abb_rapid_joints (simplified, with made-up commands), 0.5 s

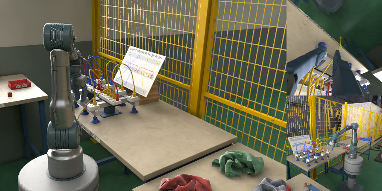R joints -68 -3 124 -4 46 35, 195 383 1019, 13 20 -97, -60 80 8, 24. Torso joints 83. Base. Camera -186 -1117 1599, 44 83 -34, 89 -45 4
MoveAbsJ [-68.5,-3.4,124.1,-4.1,45.7,34.5], v10, fine, tool0;
g_MoveTo 23.7;
Set_torso [83.3];
Set_base [0.0,0.0,0.0];

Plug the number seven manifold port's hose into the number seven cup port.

MoveAbsJ [-81.7,13.9,116.7,-19.6,45.6,83.4], v300, fine, tool0;
Set_base [0.1,0.0,0.0];
